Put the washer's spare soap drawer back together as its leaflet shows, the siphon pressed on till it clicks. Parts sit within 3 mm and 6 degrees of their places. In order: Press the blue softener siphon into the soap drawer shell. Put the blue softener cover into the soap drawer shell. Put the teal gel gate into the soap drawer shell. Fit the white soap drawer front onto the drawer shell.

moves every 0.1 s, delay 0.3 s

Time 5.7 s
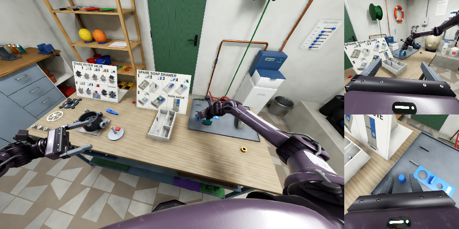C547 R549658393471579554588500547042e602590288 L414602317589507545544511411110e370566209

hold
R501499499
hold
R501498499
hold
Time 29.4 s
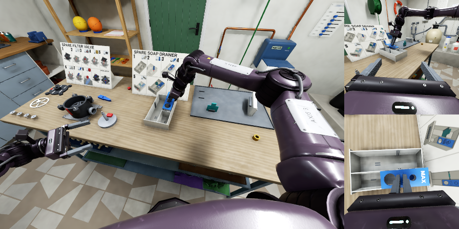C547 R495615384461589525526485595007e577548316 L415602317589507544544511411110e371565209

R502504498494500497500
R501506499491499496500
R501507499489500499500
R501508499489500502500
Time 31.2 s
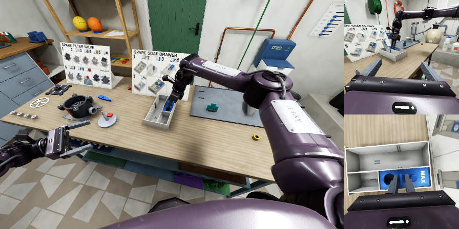C547 R495623384463592510526500597023e568550319 L414602317589507545544511411110e371565209

R501488499
R502476499
R504466499501500501500
R509464498
R523466497501500502500
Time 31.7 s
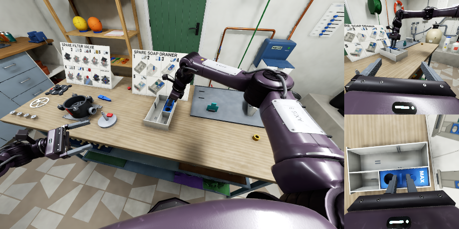C547 R495618383463592510526500597024e568548318 L415602317589507544544511411110e371565208

R537471497501499504500
R548477497501499505500
R551483496501499506500
R553489495501499506500
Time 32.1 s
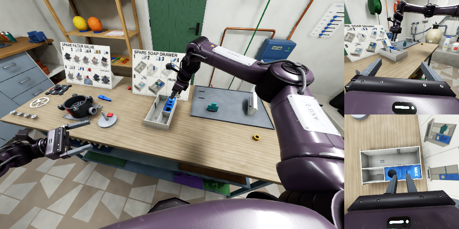C547 R502605383461591511526499597024e574543317 L415602317589507544544511411110e371565209

R553494495501499505500
R554498496501500505500
R554502496501500506500
R554507496501499506500
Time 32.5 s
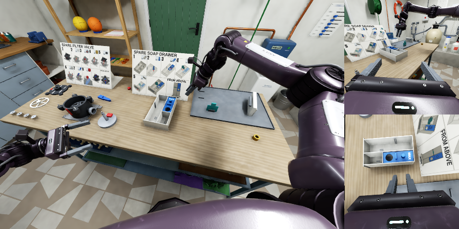C547 R524599381453587513525499597024e592543309 L414602317589507544544511411110e370565209

R552511496501499505500
R549515496500499505500
R544516496500499504500
R534514497501500503500
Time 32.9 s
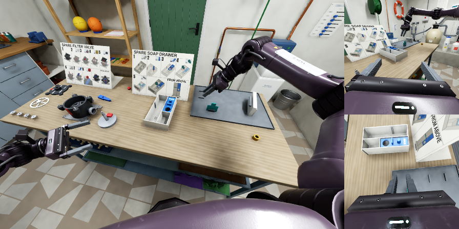C547 R550601380445582514524499597024e607547297 L414602317589507544544511411110e370565209

R522510497501500502500
R511505498
hold
R499500499500500500500
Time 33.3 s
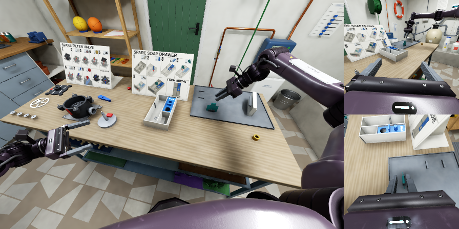C547 R564607379441579514523500597024e610549294 L414602317589507544544511411110e370565209

hold
R500500499
R500507499
R499514500
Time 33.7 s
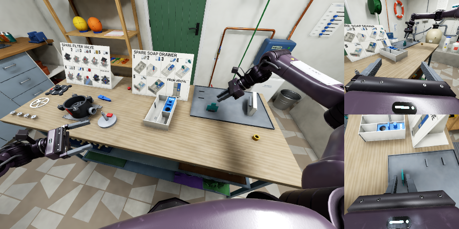C547 R566608379440579514523500597024e611549293 L414602317589507544544511411110e370565209

R498516500
R496515500
R494514500
R493513501
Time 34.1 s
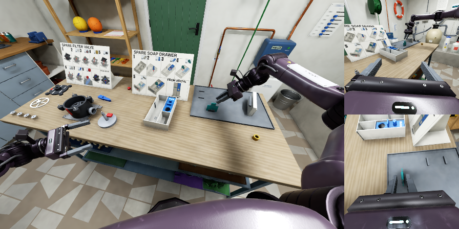C547 R566613379440579514523500597024e611551293 L414602317589507545544511411110e370565209

R494511501e496501505
R495509500
R497505499
hold
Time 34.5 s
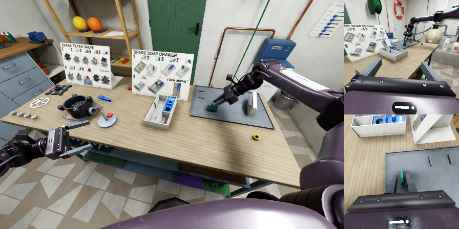C547 R563619380440579514523500597024e610553294 L414602317589507545544511411110e370565209

hold
hold
hold
hold
R500498499
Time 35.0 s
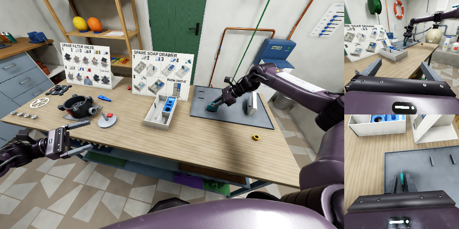C547 R562621380440579514523500597024e610553295 L414602317589507544544511411110e370565209

hold
R500499499
hold
hold
R500499499500500500476
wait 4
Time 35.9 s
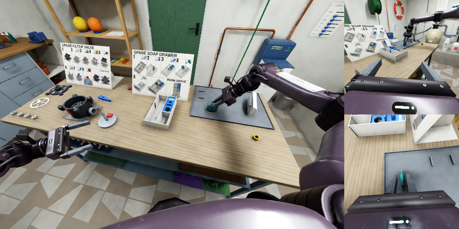C547 R562621380440579514523500597024e610553295 L414602317589507544544511411110e370565209

hold
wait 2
R500488499
R500475499
R497467499
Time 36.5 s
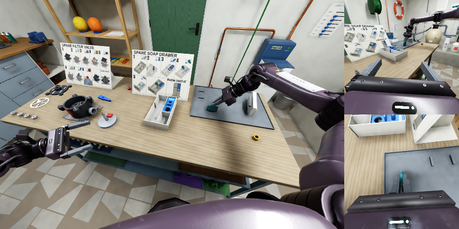C547 R562621380440579514523500597007e610553295 L414602317589507544544511411110e370565209

R491464499
R478465500
R464469501
R455473502
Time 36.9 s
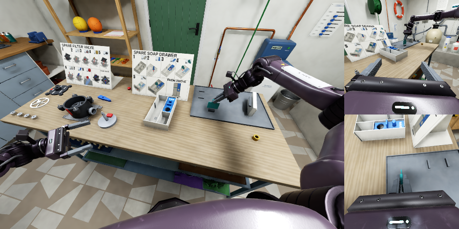C547 R561610380440579515523500597007e610549295 L414602317589507544544511411110e370565209

R452477503
R449482503500501501500
R447488503
R447494503
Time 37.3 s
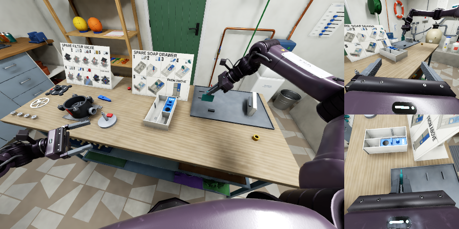C547 R548599381440579514523500597007e606546298 L414602318589507545544511411110e370565209

R447498503501500500500
R447501503
R447504503500501500500e468498518
R447507503
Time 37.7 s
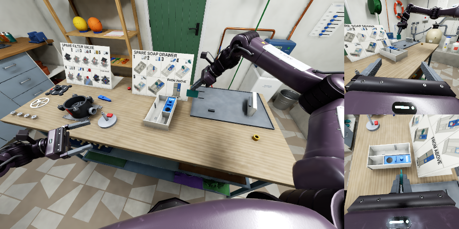C547 R524593383440579514524501597007e598545305 L414602317589507544544511411110e370565209

R448509503
R452512502
R456513502501501501500
R467511502
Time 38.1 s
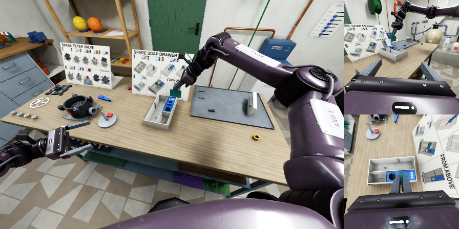C547 R500595385441579515524501597007e585545313 L414602317589507545544511411110e370565209

R479508501
R491503500
hold
hold
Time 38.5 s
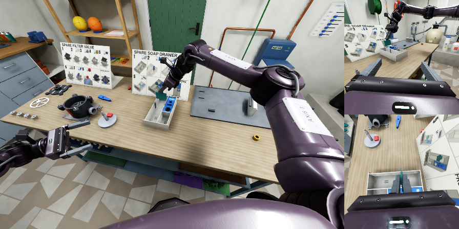C547 R480601387440579515525500597007e570547318 L415602317589507545544511411110e371565209

hold
hold
hold
R501507497
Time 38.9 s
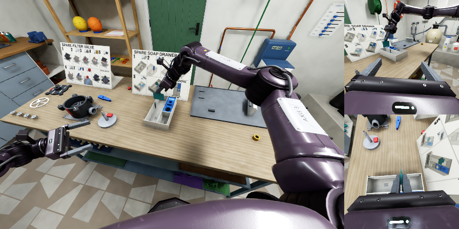C547 R479601387440579516525500597007e569548318 L415602317589507544544511411110e371565209

R501514496
R502515497500501500500
R502511498
R501509497
R501507498
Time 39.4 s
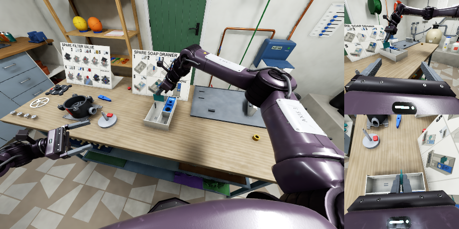C547 R478605387440579516525500597007e570549319 L415602317589507545544511411110e371565209

R501503500
R502501502
R502501502
R502502502
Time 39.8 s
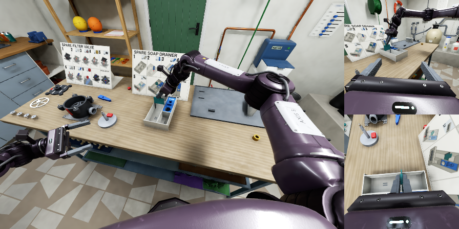C547 R479609386441579516526500597007e570552318 L415602317589507544544511411110e371565209

R501503501
R501503500
hold
hold
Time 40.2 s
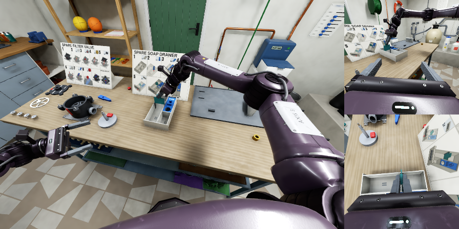C547 R479610387441579516526500597007e569552319 L415602317589507545544511411110e371565209

hold
hold
hold
R502499498
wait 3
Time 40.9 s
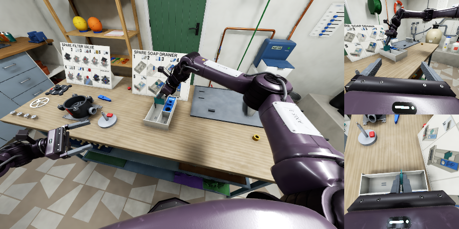C547 R479611387441579516526500597007e569552319 L415602317589507544544511411110e371565209

R501509499
R501518499
R501520499
R502516499
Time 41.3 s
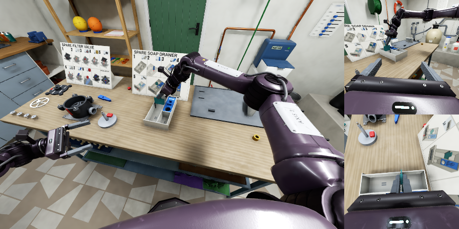C547 R479611387440579516526500597007e570552319 L415602317589507544544511411110e371565209

R502513498
R501508499 L501498497
R501504499
hold
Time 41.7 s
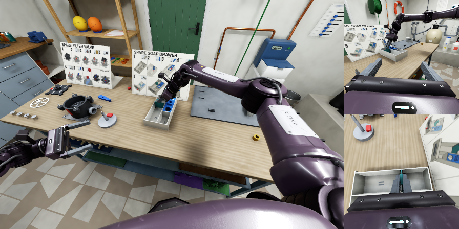C547 R479620387440579516526500597007e569557318 L415602317589507545544511411110e371565209

hold
hold
R501501499500500500517
hold
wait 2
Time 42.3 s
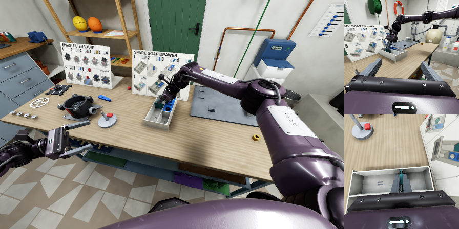C547 R479621387441579516526500597007e569557319 L414602317589507545544511411110e371565209

hold
hold
hold
hold
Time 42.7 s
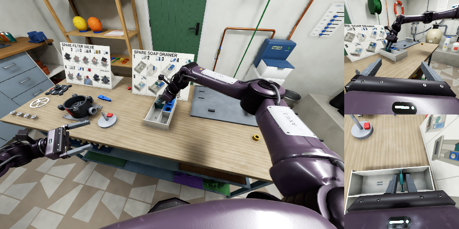C547 R479622387441579516526500597024e569557318 L414602317589507545544511411110e371565209

R502487499500500500520
R502474499
R504466499500501500500
R509466498500503500500
R524470499500508500500
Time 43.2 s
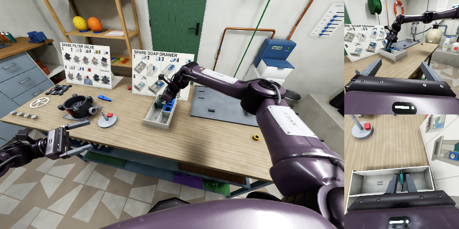C547 R479620387441579516526500597024e569556318 L414602317589507544544511411110e371565208

R540477500500514500500
R550482500500517500500
R553485499500518501500
R553488499500518500500
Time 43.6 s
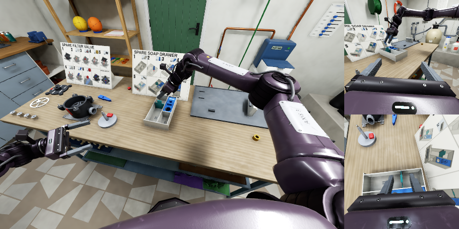C547 R484606387442579520532500595044e575550317 L415602317589507544544511411110e371565209

R553490499499518500500
R552491499500518500500
R554494499500519500500
R554496499500519500500
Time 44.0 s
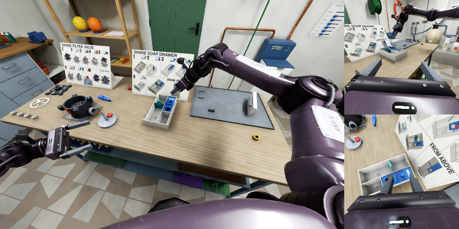C547 R506599387449579535556500583044e593550309 L414602317589507544544511411110e370565209

R554497499500518500500
R554499499500518500500
R554499499500519500500
R554499498500519500500
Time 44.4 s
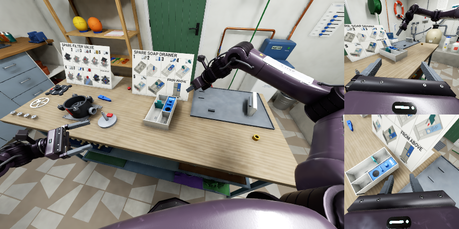C547 R532596387463579549580500560044e608551296 L414602317589507544544511411110e370565209

R554499498500519500500
R554500498500518500500e512498482
R554501497500518500500e511498483
R554502497500519500500e509500486
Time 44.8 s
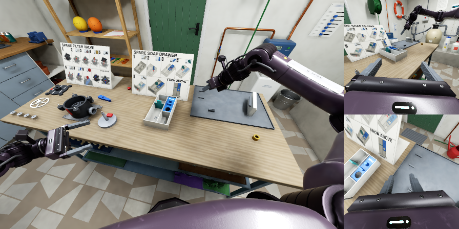C547 R556596386478579558594500535044e616551286 L414602317589507544544511411110e370565209

R554504497500519499500e507501487
R554506497500519499500
R555507497500519500500
R554508496500518500500
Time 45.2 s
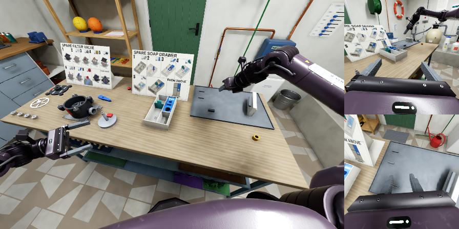C547 R576597386493579561599501511044e620551280 L414602318589507544544511411110e370565209

R554509496500518500500
R552510496500518500500
R547510496500517500500
R536507497500513499500
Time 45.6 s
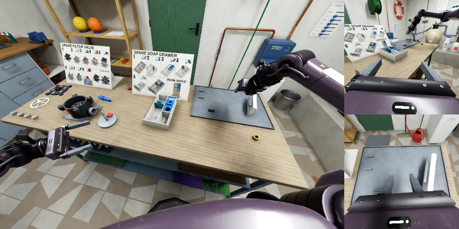C547 R600600384510579561598500483044e622552274 L414602318589507544544511411110e370565209

R524504497500509499500
R511501498
R503500499
hold
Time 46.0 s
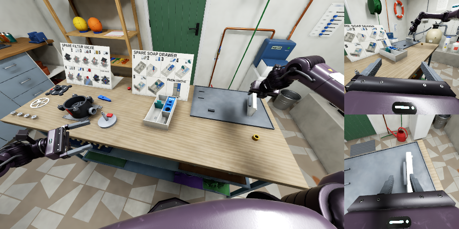C547 R620604383525579556591500459044e623552272 L414602318589507545544511411110e370565209

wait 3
R499499499
R498499499
hold
hold
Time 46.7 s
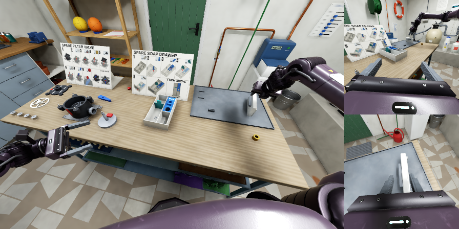C547 R624605383527579555590500456044e623552272 L414602318589507544544511411110e370565209

hold
R506505500
R512511502500499500500
R512515504
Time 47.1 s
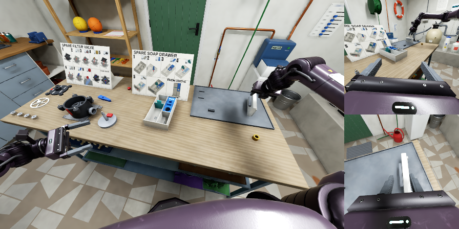C547 R623605383527579555590500456044e623552273 L414602318589507545544511411110e370565209

R508515505
R505514506
R503514506
R503513506
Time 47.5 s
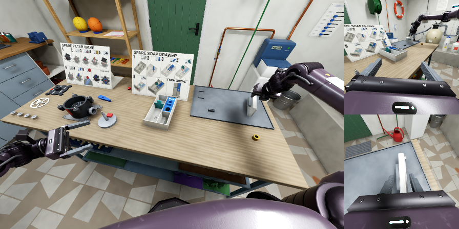C547 R628611385527579555590500457044e623553273 L414602318589507545544511411110e370565209

R503511505
R501505502
R500501500
hold
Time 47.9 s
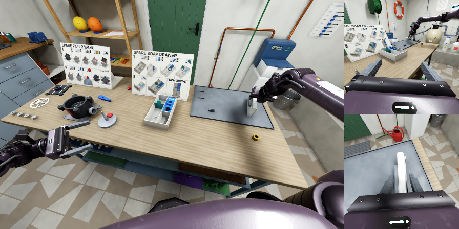C547 R629617388527579555590500457044e622554275 L414602318589507545544511411110e370565209

hold
R500499499500500501460
R500499499500500501460
R500499499501500500460
hold
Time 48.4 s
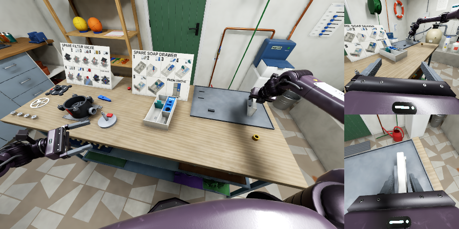C547 R629618388527579555590500457044e622555276 L414602318589507544544511411110e370565209

hold
R500499498500500500467
hold
hold
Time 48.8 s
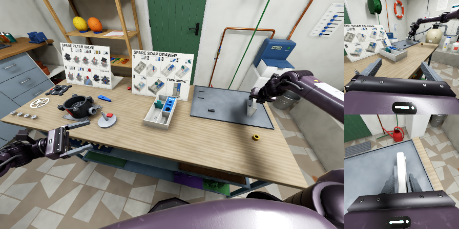C547 R629618388526579556590501457033e622555275 L414602318589507545544511411110e370565209

hold
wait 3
R499487499
R499475499
R496466498500498500500
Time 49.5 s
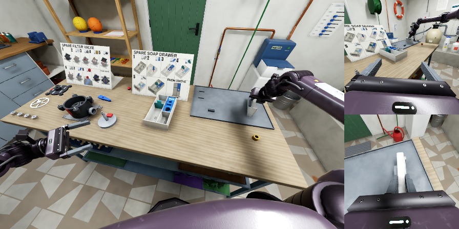C547 R629618388526579556590501457021e622555275 L414602318589507544544511411110e370565209

R489465496500496500500
R474470492500492500500
R460478487500488500500
R451483485500485500500
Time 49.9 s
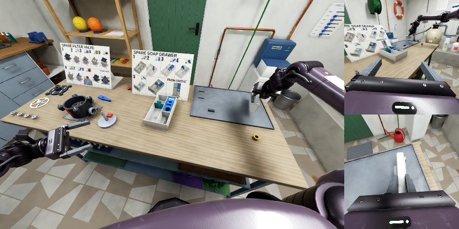C547 R628607388525579556591500459021e622553275 L414602317589507544544511411110e370565209

R448485484500483500500
R447487484500483500500
R446488483500483500500
R445490483500483500500
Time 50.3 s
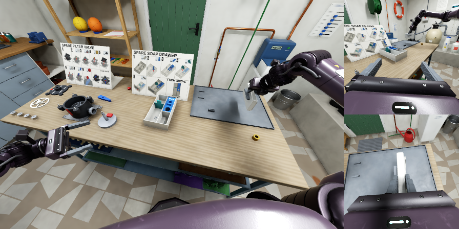C547 R610598383514579560597500477021e623552272 L414602318589507544544511411110e370565209

R446492483500482501500
R446494483500482501500
R446495482500482500500e497496508 Le499500501
R445497482500483500500
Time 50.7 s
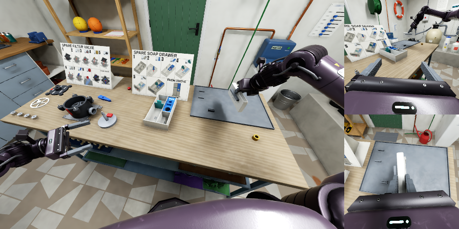C547 R586594376499579562600500503021e624552270 L414602318589507544544511411110e370565209

R445497482500483501500
R446501481500482500500
R447500482500482500500
R447499481500483501500
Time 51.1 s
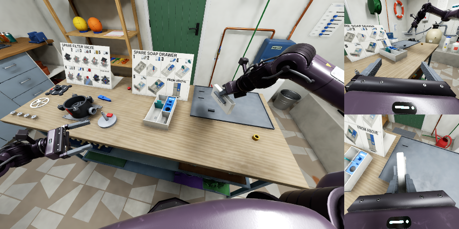C547 R559592368480579558595500532021e622550274 L414602318589507544544511411110e370565209

R447499481500483501500
R447500481500483500500e485495524
R447501481500483500500
R447502481500482500500
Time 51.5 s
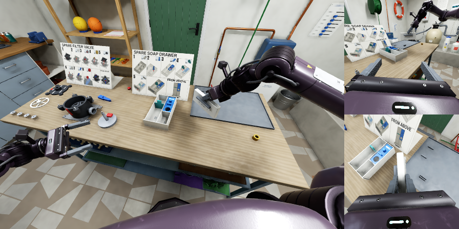C547 R539592361467579552585500553021e620550280 L414602318589507544544511411110e370565209

R448504481500482500500
R449505481500483501500
R449506480500483501500
R449508480500483500500e471500527
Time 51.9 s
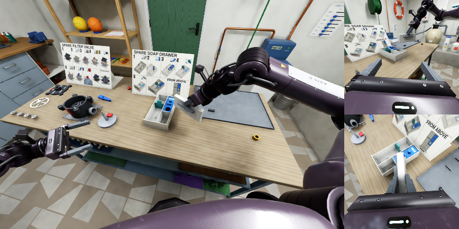C547 R512593353454579540565500576021e611549294 L414602318589507545544511411110e370565209

R450509480501483500500e470499525
R452508482501484501500
R457508483500486501500
R468506486500489500500
